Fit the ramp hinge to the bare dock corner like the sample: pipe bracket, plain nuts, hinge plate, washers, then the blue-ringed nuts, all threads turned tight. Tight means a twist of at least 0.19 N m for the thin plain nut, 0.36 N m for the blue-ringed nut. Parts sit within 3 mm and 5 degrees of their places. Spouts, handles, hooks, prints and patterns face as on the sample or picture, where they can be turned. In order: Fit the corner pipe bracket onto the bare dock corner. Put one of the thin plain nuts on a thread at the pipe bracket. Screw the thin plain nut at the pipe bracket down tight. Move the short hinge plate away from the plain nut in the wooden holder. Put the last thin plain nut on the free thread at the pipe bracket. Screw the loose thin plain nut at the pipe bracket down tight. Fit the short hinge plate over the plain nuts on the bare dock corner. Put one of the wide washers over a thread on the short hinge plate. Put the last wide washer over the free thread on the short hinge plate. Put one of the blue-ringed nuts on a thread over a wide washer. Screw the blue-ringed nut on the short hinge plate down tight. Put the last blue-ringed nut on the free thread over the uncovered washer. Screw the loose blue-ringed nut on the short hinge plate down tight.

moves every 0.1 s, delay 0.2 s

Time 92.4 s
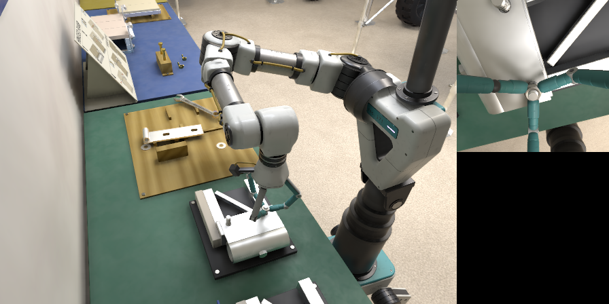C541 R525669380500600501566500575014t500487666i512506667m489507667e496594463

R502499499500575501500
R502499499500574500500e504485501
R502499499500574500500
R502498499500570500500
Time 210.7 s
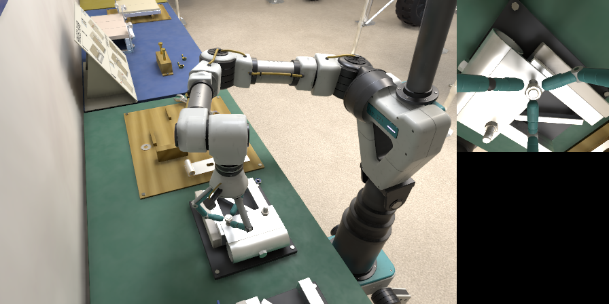C541 R501668372500600500431500572026t500481667i516509668m483510667e494606459

R502499500500426500500
R501499500500426500500
R501499499500425500500
R501499499500425500500
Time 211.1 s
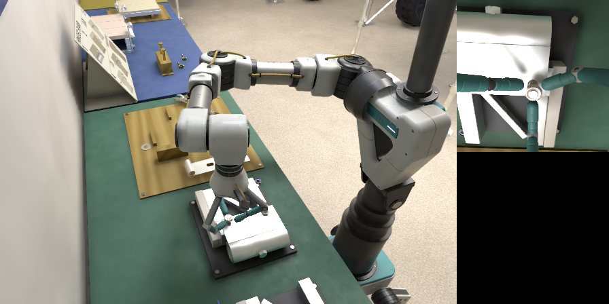C541 R501668372500600500400500492026t500481667i516509668m483510667e494608459

R501499499500429500500
R501499500500451500500
R501499500500475500500
hold
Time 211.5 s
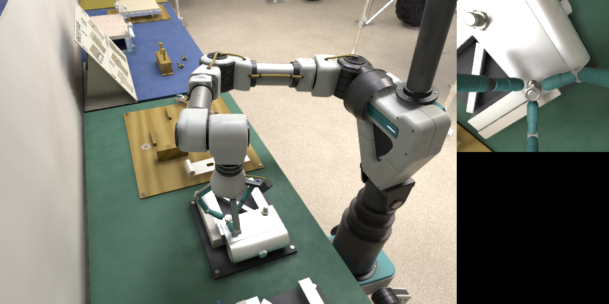C541 R501668372500600500442500418026t500481667i516509668m483510667e494609459

hold
hold
R501499499501503500500t500503500i498499500m502499500
R501499499501508500500t500505500i496497500m504498500
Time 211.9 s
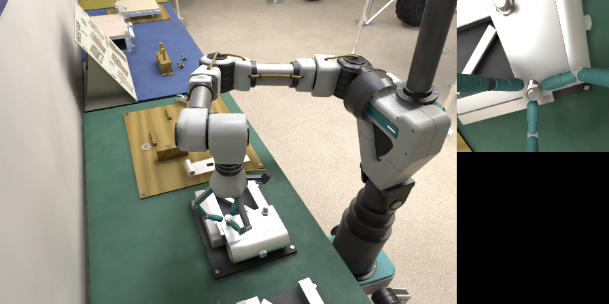C541 R501668372500600500453500412026t500481667i516509668m483510667e494609459

R502499499500524500500t500505500i496497500m504498500e500497501
R502499499500541500500t500505500i496498500m504498500
R501499500500557501500t500499500i495498500m501500500
R501499499500567501500t500502498i497499498m502498498
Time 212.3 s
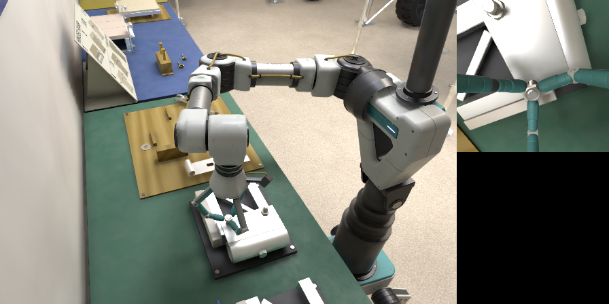C541 R501668372500600500433500425017t500486668i513507668m487508668e494608459

R501499499500572501500t500505496i494497495m506496496
R501499500500574500500t500509495i491495493m509494494
R501499500500574500500
R501498500500574500500i491495495
